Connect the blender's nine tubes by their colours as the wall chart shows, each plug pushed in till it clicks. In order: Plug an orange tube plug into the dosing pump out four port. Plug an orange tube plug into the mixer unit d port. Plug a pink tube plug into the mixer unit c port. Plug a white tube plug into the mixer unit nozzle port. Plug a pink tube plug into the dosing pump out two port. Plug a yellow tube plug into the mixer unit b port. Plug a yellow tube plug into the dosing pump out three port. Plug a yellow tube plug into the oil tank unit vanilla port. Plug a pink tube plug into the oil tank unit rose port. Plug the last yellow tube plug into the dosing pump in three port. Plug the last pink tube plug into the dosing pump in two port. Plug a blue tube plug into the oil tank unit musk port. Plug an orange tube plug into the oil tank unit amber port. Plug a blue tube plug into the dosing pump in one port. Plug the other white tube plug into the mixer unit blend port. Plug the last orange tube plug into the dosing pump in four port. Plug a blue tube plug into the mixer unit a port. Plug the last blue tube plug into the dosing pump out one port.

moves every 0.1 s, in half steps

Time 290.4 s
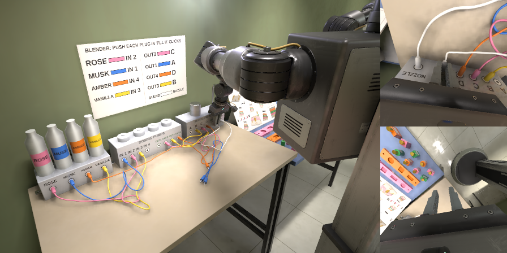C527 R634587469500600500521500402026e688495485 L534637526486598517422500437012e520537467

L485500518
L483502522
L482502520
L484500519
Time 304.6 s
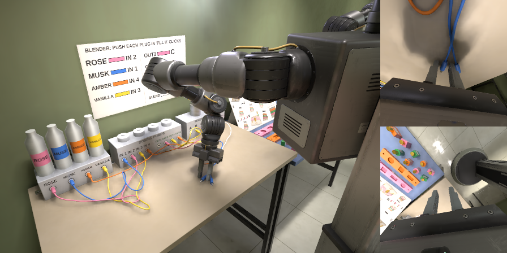C527 R633587470500600500521500402026e688495485 L512645423483595472586500449025e474545440

hold
hold
hold
hold
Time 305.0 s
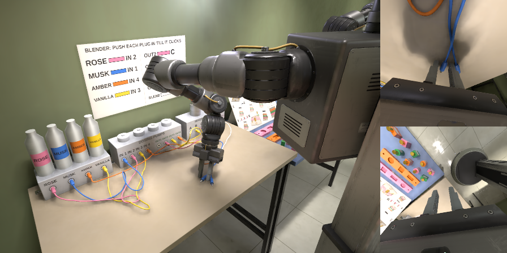C527 R633587470500600500521500402026e688495485 L512645423483595472586500449025e474545441

hold
L500500500497506502500
L500500500495512503500
L500500500495510503500
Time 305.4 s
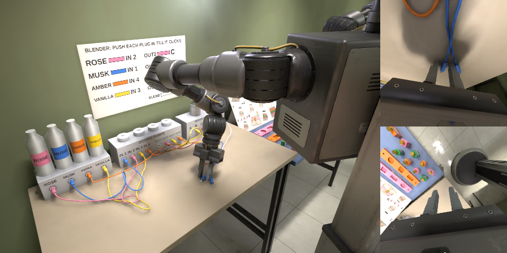C527 R633587470500600500521500402026e688495485 L512645423481594471583500444025e476545442

L500502500497506502500
hold
hold
hold
L499500498500500500474
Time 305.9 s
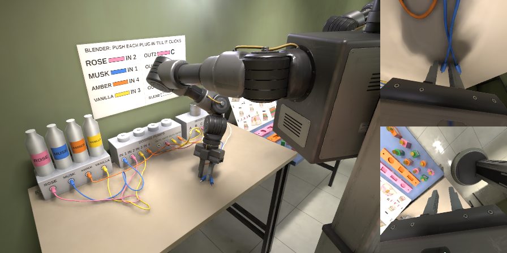C527 R633587470500600500521500402026e688495485 L512645423480593470582500443025e477545443

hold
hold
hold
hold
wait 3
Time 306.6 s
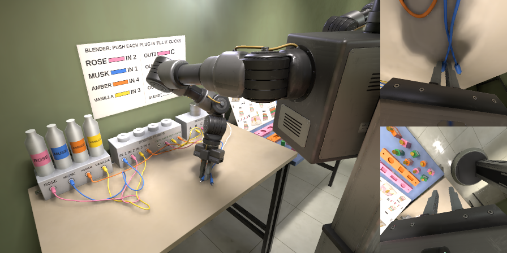C527 R633587470500600500521500402026e688495485 L512645423480593470582500443011e477545443

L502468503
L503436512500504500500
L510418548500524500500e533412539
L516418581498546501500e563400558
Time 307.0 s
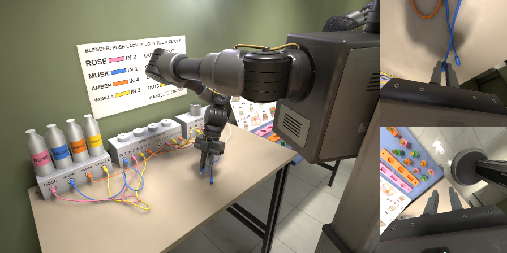C527 R633587470500600500521500402026e688496485 L512635427478593472578500438012e479536446

L524420605499568503500e583396564
L524428609499580503500e586402553
L517438609499588503500e576418536
L510446613501592502500e551438518
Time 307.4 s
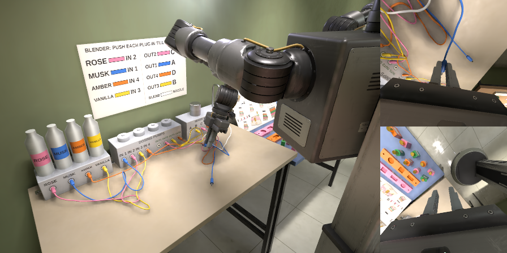C527 R634587470500600500521500402026e688495485 L517620449465593487534500406012e496516457

L501460614500594500500e525456503
L495470620500596500500e503466493
L486482623501596502500e482482485
L479494623503592501500e455506476
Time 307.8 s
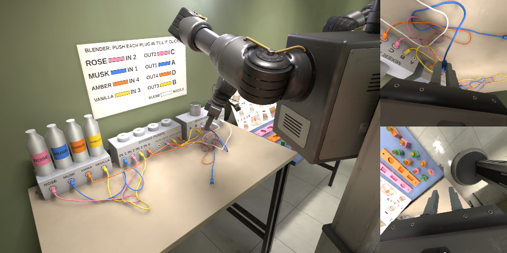C527 R633587470500600500521500402026e688495485 L517613473464593511468499405012e497509456

L463524613504584500500e437536470
L453556596504572500500e423580465
L454586570503550501500e431604467
L461602547502530499500e459600483
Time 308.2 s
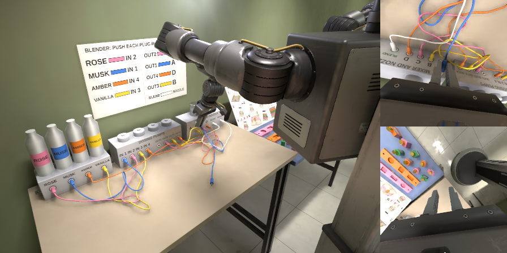C527 R633587470500600500521500402026e688495485 L509623494474593528426499433012e485522450

L474590527502514499500e480578486
L485562514e484562489
L493534504e488540491
hold
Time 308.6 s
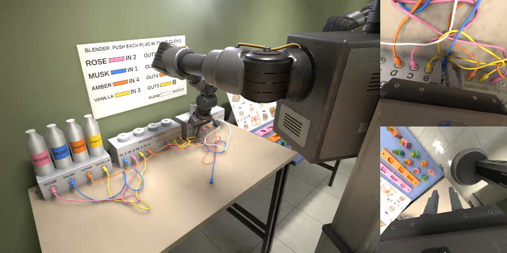C527 R633587470500600500521500402026e688495485 L505636498476593530422500438012e482535449

hold
hold
hold
hold
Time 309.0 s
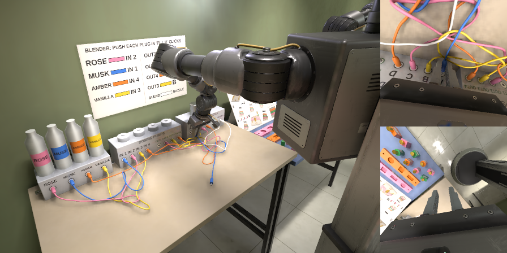C527 R633587470500600500521500402026e688495485 L505637498477593530422500438012e481535448

L505472492
L511442484
L520416467
L529410447500496500500
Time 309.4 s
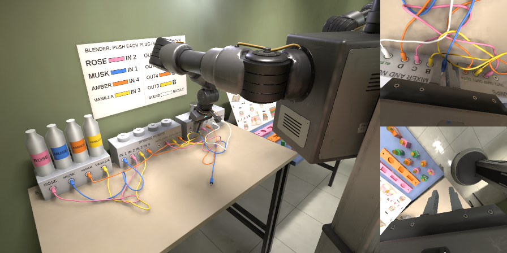C527 R633587470500600500521500402026e688495485 L507627494477592530422501438012e480528447

L538428423497480499500e513438506
L540454403493460497500e538436524
L527484395492440495500e549448531
L511508391493424492500e538466524
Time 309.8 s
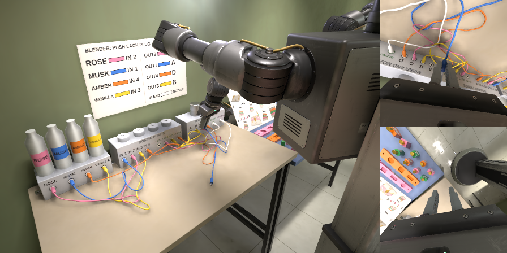C527 R633587470500600500521500402026e688495485 L514616479474593524435501424012e485516450

L484532397494418490500e501498502
L459546406493416488500e465526477
L441558414495422489500e434550453
L437566423498434489500e423560439
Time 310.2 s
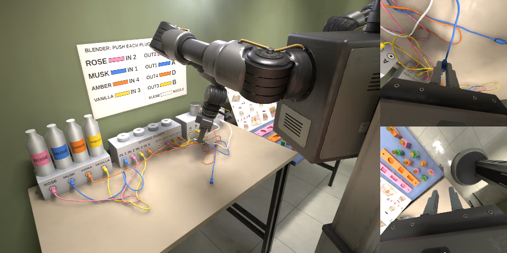C527 R634587470500600500521500402026e688495485 L509623459472596504486500401012e480520446

L446576434500454493500e435568443
L462580453501476497500
L478568471
L489548490500498500500e491548485
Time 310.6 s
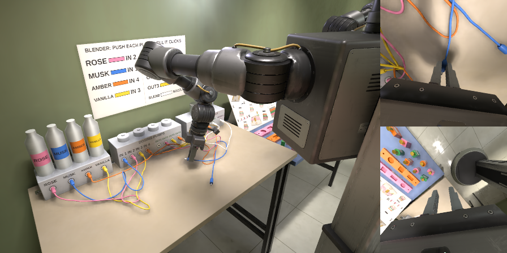C527 R633587470500600500521500402026e688495485 L499639447476597496515500401012e470534438

L499528498e494534490
L500514500500500500510e495524491
L500504500500500500507
hold
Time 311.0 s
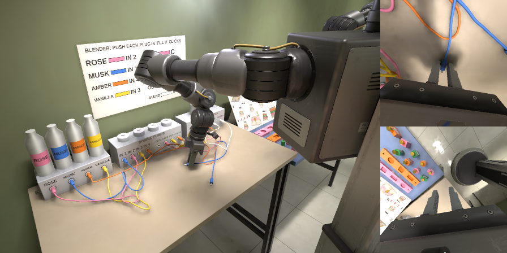C527 R633587470500600500521500402026e688495485 L498644446476597496515500401021e469539436

hold
L500500500
L500506500
L500512500
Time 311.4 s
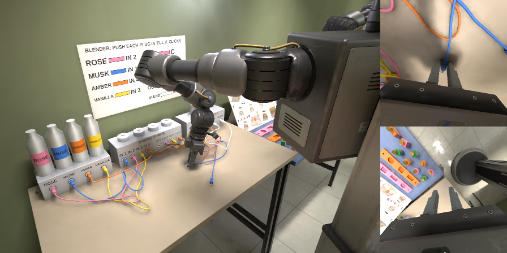C527 R633587470500600500521500402026e688495485 L498644446476597496515500401019e469539436

hold
hold
L500500500
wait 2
L499500498500500500481
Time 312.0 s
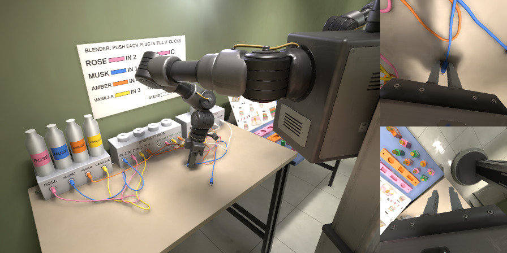C527 R633587470500600500521500402026e688495485 L498646446476597496515500401019e469540436

hold
hold
hold
hold
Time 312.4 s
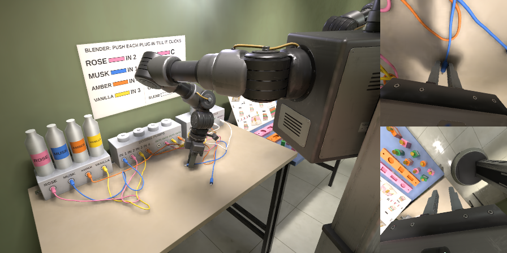C527 R633587470500600500521500402026e688495485 L498646446476597496515500401014e469540436

hold
hold
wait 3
L501472502
L504440507500504500500
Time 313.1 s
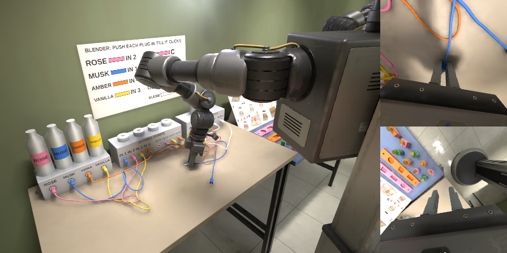C527 R633587470500600500521500402026e688495485 L498644446476597496515500401011e469539436

L514416527500520500500
L525410548500540500500
L532412567501558502500e526430527
L532422576499570503500e526436524
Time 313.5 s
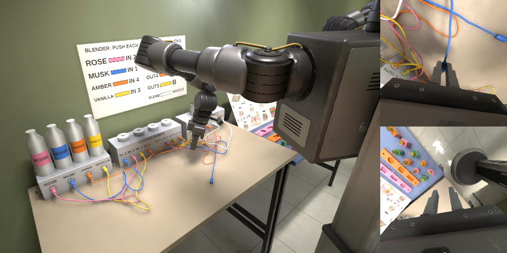C527 R633587470500600500521500402026e688495485 L501628453476597501496500400011e471526438

L533438585499576503500e524450520
L531452593500578500500e516464511
L526470604502576499500e517480513
L516492612503568501500
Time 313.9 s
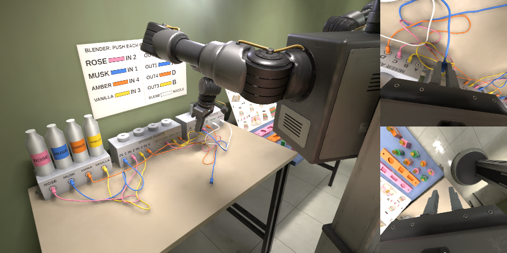C527 R633587470500600500521500402026e688495485 L508616471479597513445500417011e476518442

L504522610503548501500
L491554597500528500500
L482578571502512499500
L477592547503504501500
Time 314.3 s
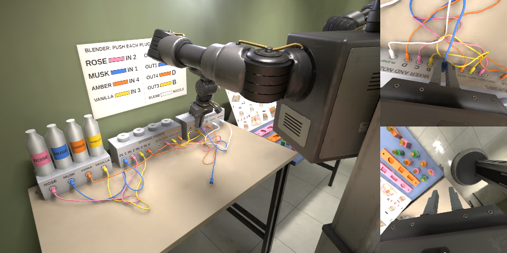C527 R633587470500600500521500402026e688495485 L508625494484597519422500437012e480525447

L480580524
L487558513e508532509
L493528504e505514504
L498510501
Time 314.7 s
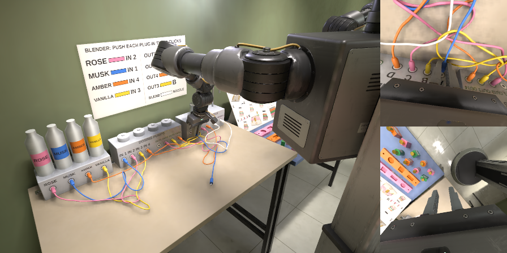C527 R633587470500600500521500402026e688496485 L505637498484597520422500438012e482533449

hold
hold
hold
hold
L497502502
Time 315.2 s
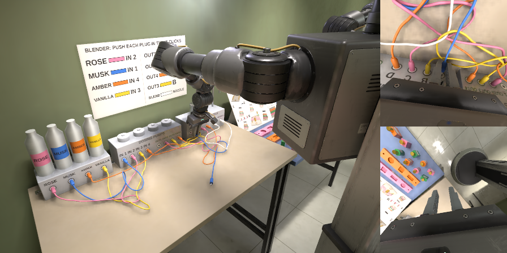C527 R633587470500600500521500402026e688496485 L505637498484597520422500438012e482533449

L494502506
L491502508
L492500510
L492500510
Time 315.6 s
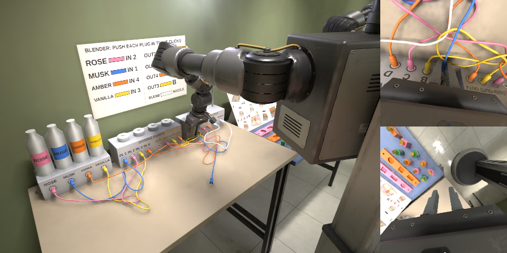C527 R633587470500600500521500402026e688496485 L504637499484597520422500438012e482534449

L492500510
L491502512
L489502513
L489502513
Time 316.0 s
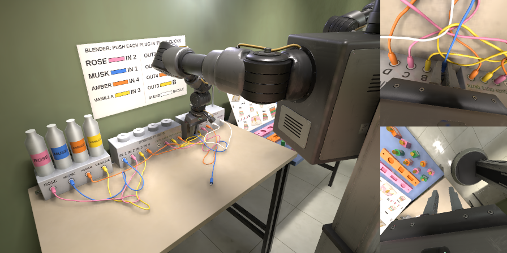C527 R634587469500600500521500402026e688496485 L503637500484597520422500438012e482534449

L486502515
L485502518
L483502522
L485502518
